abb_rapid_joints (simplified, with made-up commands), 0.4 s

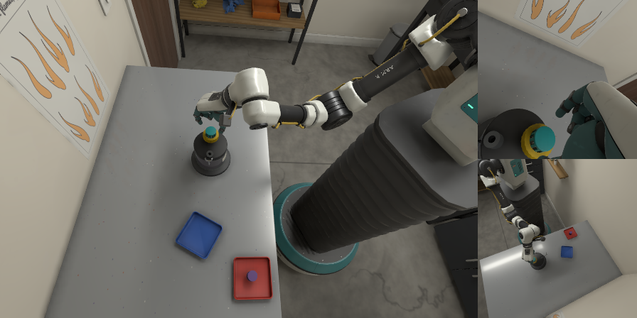R joints 26 10 92 -17 -92 44, 530 -367 1016, 1 2 -100, 64 -77 -1, 37, tips 16 11 125, 15 82 126, 6 43 74, -10 40 66, -21 40 59. Torso joints 461. Base. Camera 684 39 1605, -27 -40 -88, -90 43 9
MoveAbsJ [25.9,10.0,92.1,-16.8,-91.7,43.5], v10, fine, tool0;
g_MoveTo 37.0;
Set_thumb [15.6,10.8,124.5];
Set_index [15.1,82.1,125.6];
Set_middle [6.4,43.4,74.1];
Set_ring [-9.9,39.8,66.2];
Set_little [-21.1,39.5,59.5];
Set_torso [460.6];
Set_base [0.0,0.0,0.0];

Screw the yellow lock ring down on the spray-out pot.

MoveAbsJ [25.7,9.5,91.2,-17.9,-91.1,43.3], v20, fine, tool0;
g_MoveTo 38.5;
Set_thumb [14.6,8.3,125.0];
Set_index [16.1,86.1,126.1];
Set_middle [6.0,43.9,80.6];
Set_ring [-10.0,39.9,65.6];
Set_little [-20.8,39.5,59.5];
Set_base [0.0,0.1,0.0];
